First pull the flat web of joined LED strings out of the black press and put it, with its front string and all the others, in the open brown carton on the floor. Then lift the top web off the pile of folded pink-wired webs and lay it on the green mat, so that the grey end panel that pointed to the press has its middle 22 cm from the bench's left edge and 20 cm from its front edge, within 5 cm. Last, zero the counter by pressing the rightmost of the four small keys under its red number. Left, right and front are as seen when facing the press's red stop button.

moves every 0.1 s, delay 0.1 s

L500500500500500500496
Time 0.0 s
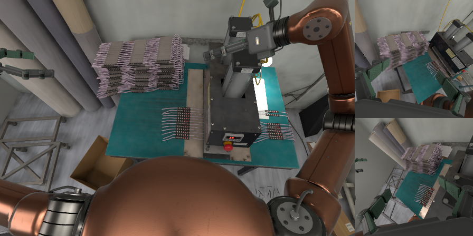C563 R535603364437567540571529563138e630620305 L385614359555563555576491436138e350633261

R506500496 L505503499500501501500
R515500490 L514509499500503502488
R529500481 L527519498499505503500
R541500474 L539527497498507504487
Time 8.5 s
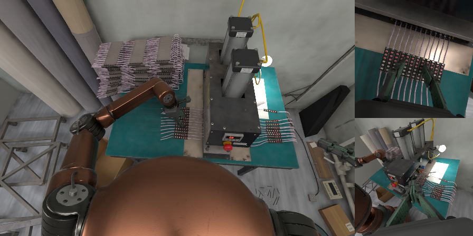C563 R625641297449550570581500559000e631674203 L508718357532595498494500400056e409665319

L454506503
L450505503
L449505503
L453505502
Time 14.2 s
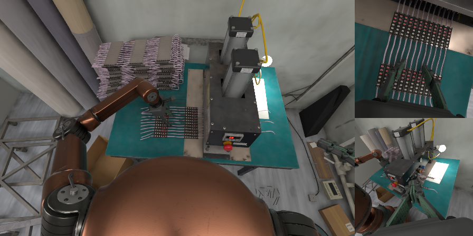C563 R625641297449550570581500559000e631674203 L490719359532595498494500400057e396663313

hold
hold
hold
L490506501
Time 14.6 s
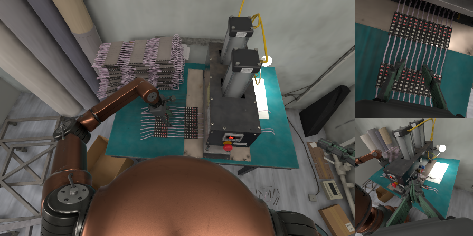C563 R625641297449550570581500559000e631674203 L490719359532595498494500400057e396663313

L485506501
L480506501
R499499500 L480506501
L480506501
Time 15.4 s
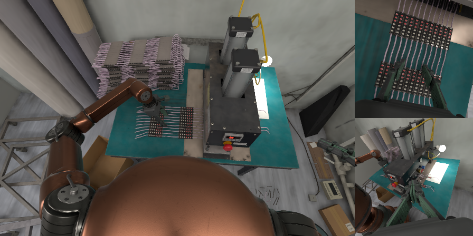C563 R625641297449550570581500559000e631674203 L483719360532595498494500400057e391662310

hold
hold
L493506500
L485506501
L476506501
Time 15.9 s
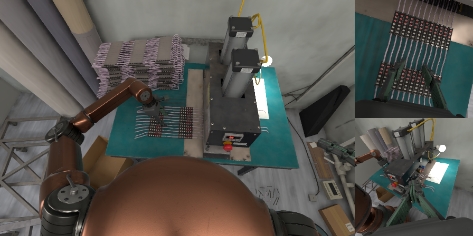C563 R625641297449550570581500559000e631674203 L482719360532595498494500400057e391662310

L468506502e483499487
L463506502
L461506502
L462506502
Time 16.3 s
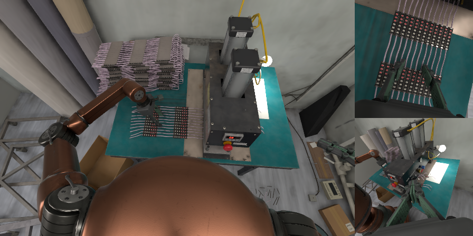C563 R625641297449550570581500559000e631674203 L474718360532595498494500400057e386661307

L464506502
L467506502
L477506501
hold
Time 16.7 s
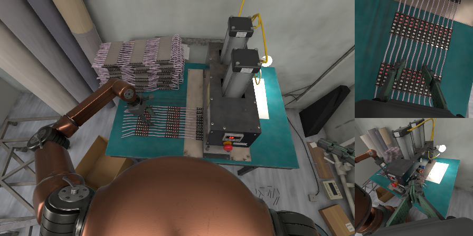C563 R625640297449550570581500559000e631674203 L463718361532595498494500400057e379658302

L493506500
hold
hold
hold
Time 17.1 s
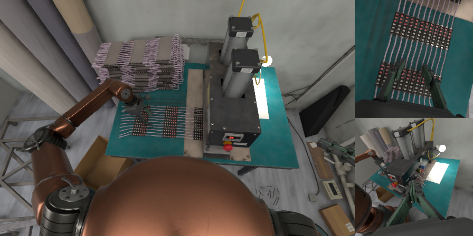C563 R625641297449550570581500559000e631674203 L461719361532595498494500400057e378658301

hold
hold
L487506500
L479506501
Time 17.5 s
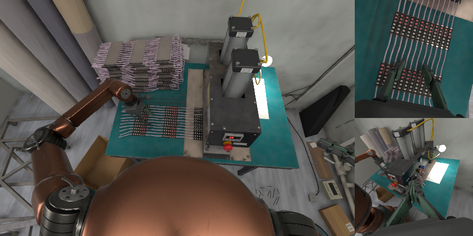C563 R625641297449550570581500559000e631674203 L461719361532595498494500400057e378658301

L471506501
L470506502
L469506502
L471506502
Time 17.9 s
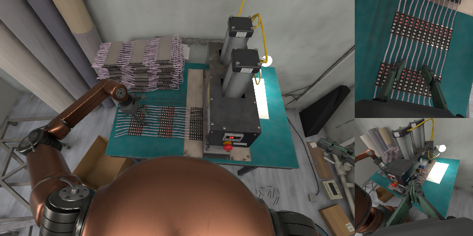C563 R625641297449550570581500559000e631674203 L455718361532595498494500400057e374656298

L475506501
hold
L480507500
hold
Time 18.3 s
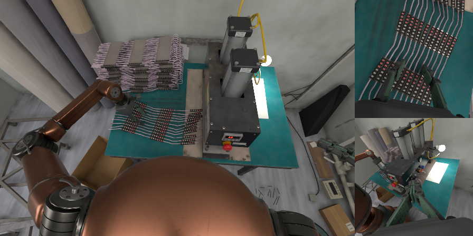C563 R625641297449550570581500559000e630674203 L450718362535594498491501400057e371656296

hold
hold
R499506506500499500500
R502516512501497500500
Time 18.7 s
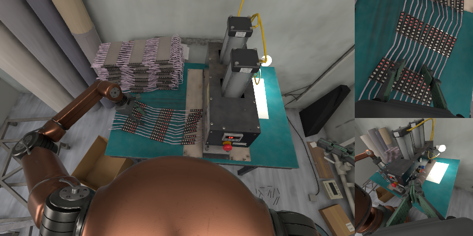C563 R625641297449550570581500559000e630674203 L450718361535594498490502401057e371656296

R506530521502495501500
R509540527502494502500
R511546533502494502500
R511549535502494502500
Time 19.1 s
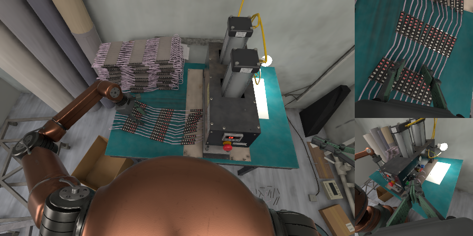C563 R627648302445548568578500563000e628678207 L450718362535593498490502401057e371656296

R509550537503493502500e492516529
R507551537503493501500e493515531
R502549538502494501500e493514532
R497547539502494501500
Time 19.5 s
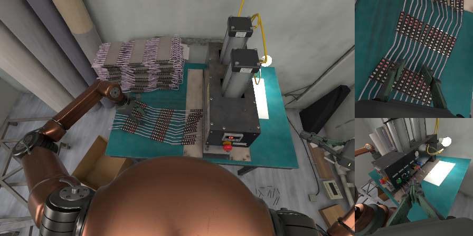C563 R632669317436543564571501571000e625684217 L450718362535594498490502401057e371656296

R491544540502495501500
R486542540501495500500
R481539539501496500500
R477535539501496500500
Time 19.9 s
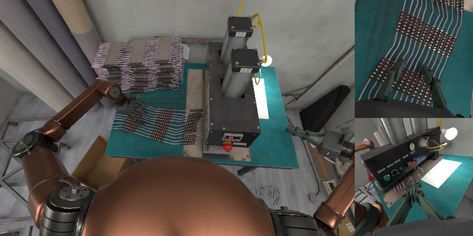C563 R630686331430540560565501576000e623688229 L450718362535594498490502401057e371656296

R473533538501497500500
R471531537500497500500e486509529
R470530537500497499500e485509530
R470529537500496500500
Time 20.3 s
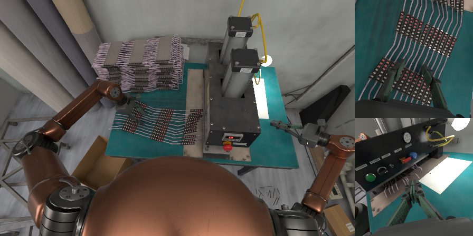C563 R622699345427538556561501579000e619691239 L450718362535594498489502401057e371656296

R470529536501497500500
R471528535501497500500
R475523529
R481517522500498499500
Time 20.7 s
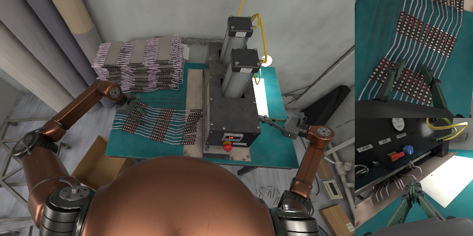C563 R613709356424537553557500582000e614693251 L450718361535594498489502401057e371656296

R489510512
hold
hold
hold
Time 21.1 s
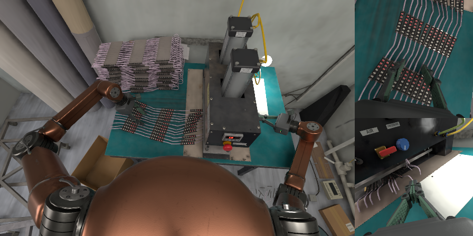C563 R607715364422537551555500583000e612693256 L450718361535594498489502401057e371656296

hold
hold
R497498501
R496498501
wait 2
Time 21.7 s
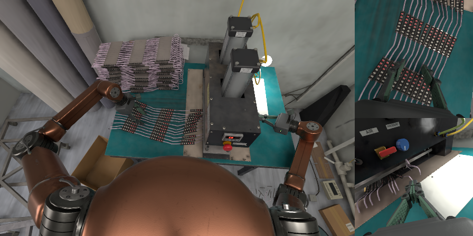C563 R607715364423537551555500583000e612693256 L450718362535594498489502401057e371656296

hold
R498498510500501499500 L485506500
R497498522499503499500 L489506500
R496497536499504498500 L493506500
R495498543498505498500e496492532 L496506499
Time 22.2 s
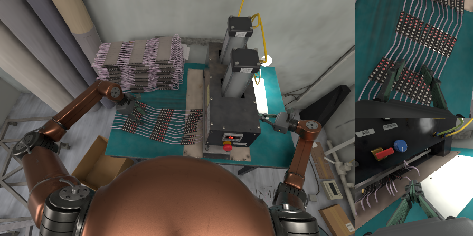C563 R607715367424538552557500582000e612693258 L451718362535594498490502401057e372656296

R494499545499504498500e494490535 L499506499
R491501543499503498500e493490534 L502506498
R490502537 L502506498
R490502529 L502506498
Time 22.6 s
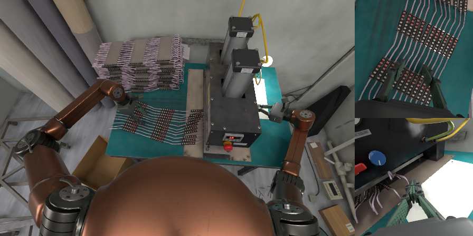C563 R605715383427540555560500580000e612689270 L452718362532595499492501400057e374655298

R494501517
R497500507500501500500
hold
hold
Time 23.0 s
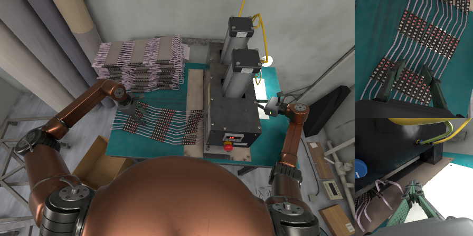C563 R603715390427541555561500580000e611686277 L453718362531595499493501400057e374655298

R499500501
R497500501
R489501501
R480501500501500501500
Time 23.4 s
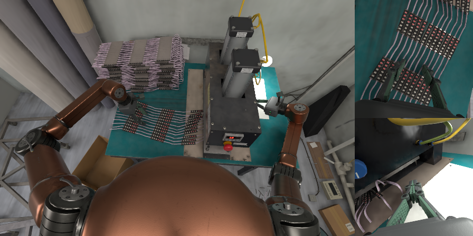C563 R603715391427540556561500579000e610687277 L453718362531595499493501400057e374655298

R472503499502499502500
R468503498502499503500
R468503497502499503500
R470502494e482514490
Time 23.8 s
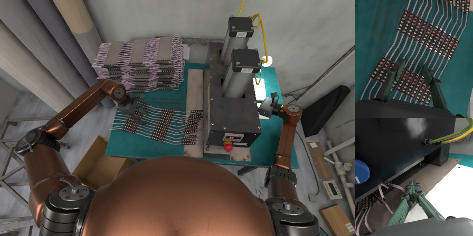C563 R594716390426538556560500580000e606690275 L453718362531595499494501400057e374655298

R479502489
R488501484
R495501482
R497500481
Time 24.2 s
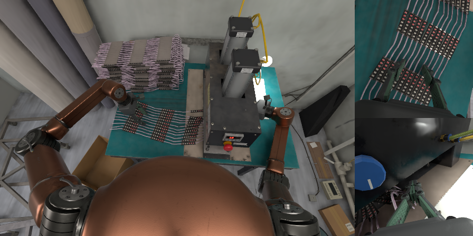C563 R585717387426537556560500580000e601695270 L453719362531595499493501400057e374655298

R497500481501499501500
R498499482
R498500482
R498500482
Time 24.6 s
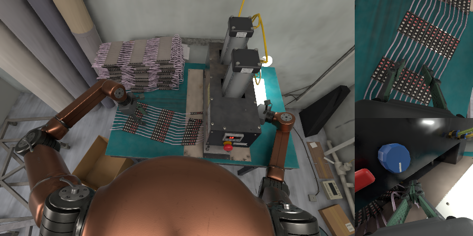C563 R584717380425536556560500580000e601698263 L453719362531595499494501400057e374655298

R498501481e496506484
R498501483e496506485
R499500489e497504490
R499500495
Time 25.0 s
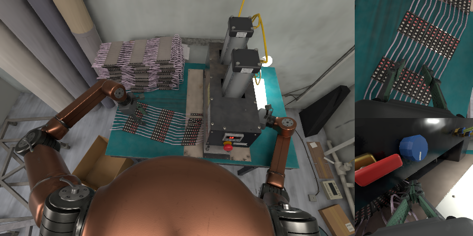C563 R584717373425536556560500580000e600700257 L453719362531595499494501400057e374655298

hold
hold
hold
hold
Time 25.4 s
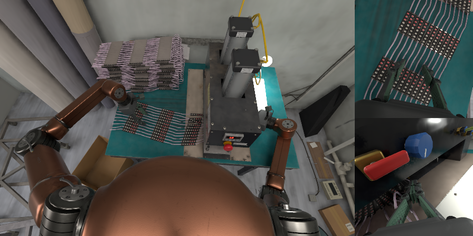C563 R584717372425535556560500580000e599701255 L453718362531595499494501400057e374655298

R501501500
hold
R501501500
hold
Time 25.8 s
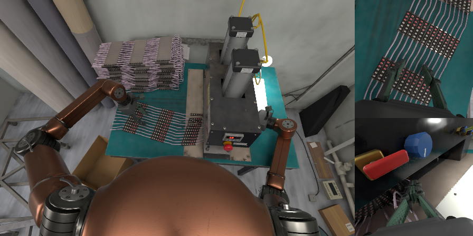C563 R584717372425535556560500580000e600700256 L453718362531595499494501400057e374655298

hold
hold
L492506498
L485506497
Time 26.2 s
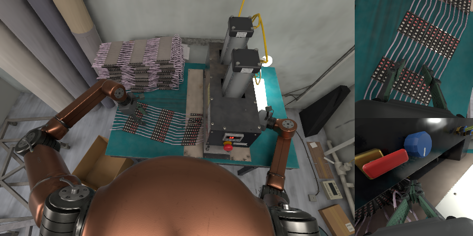C563 R584717372425535556560500580000e600700256 L453718362531595499494501400057e374655298

L478506497
L475506497
L481506498
R500500501
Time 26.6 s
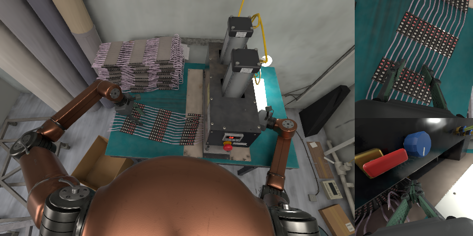C563 R584717372425535556560500580000e599700256 L449718361532595499493502400057e371654295

hold
hold
hold
hold
hold
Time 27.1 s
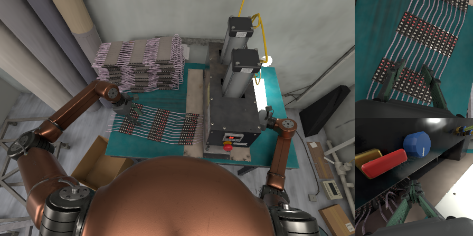C563 R584717372425535556560500580000e599700256 L446718361532595499493501400057e370654295

L495506498
hold
R499500500
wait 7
R506498497 L487506499
R514497493 L480506500
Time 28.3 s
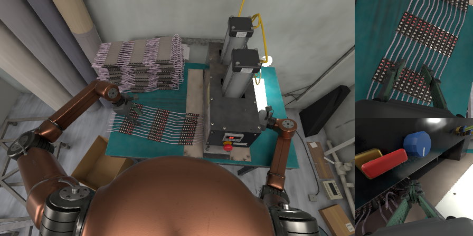C563 R584717372425535556560500580000e599700256 L446718361532595499493501400057e370654294

R525495487 L472506500
R531493483 L470506500
R535493480e516494490 L468506500e492497489
R537493478e516494489 L469506500
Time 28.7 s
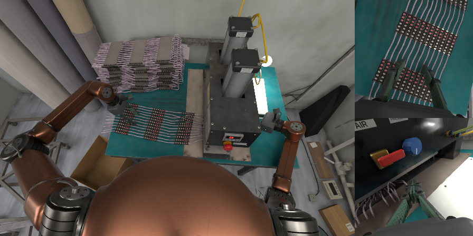C563 R592715368425535556560500580000e604699253 L440718361532595499493502400057e367652292

R537493476499501500500 L470506500
R536491474499502499500 L473506500
R535490470499504499500 L480506500
R533489467499505499500
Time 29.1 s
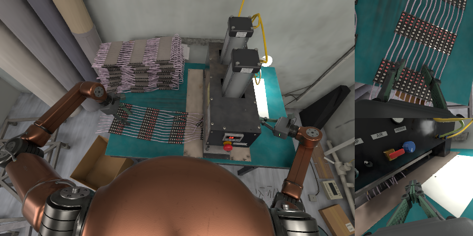C563 R607712358426536557561500579000e610697248 L430718362532595499493502400057e364651288

R528491470499505499500
R521492477500505499500e503499479
R511495487e500501489
hold
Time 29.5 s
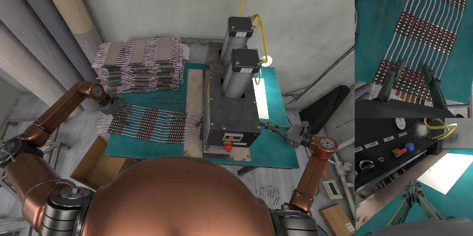C563 R617709348431537562566500575000e613696238 L429718362532595499493501400057e364651288

R500500499
hold
hold
hold
hold
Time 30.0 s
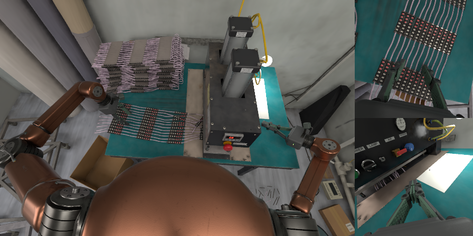C563 R618709347431537562567500575000e613696237 L429718362532595499493501400057e364650288

hold
R498499500
hold
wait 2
L486506499
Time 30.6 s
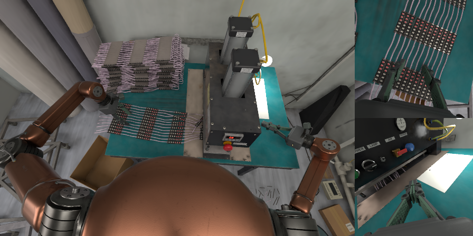C563 R617709347431537562567500575000e613696237 L429718362532595499493501400057e364650288

L479506499
L473506499
L476506499
L482506499
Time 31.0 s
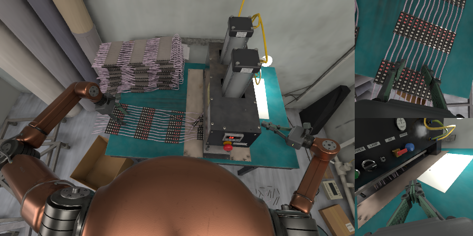C563 R617709347431537562567500575000e613696237 L424718362532595499493502400057e363649286

hold
hold
hold
L500500499
L505493498
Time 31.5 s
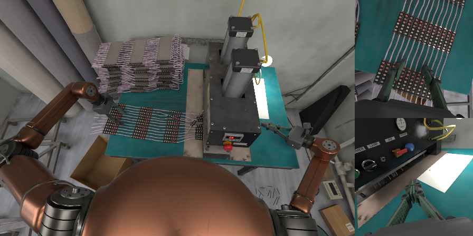C563 R617709347431537562567500575000e613696237 L422718362532595499493501400057e362649285

L506480498
L503468498499498499500
L490469493495491494500
L478480486491482487500
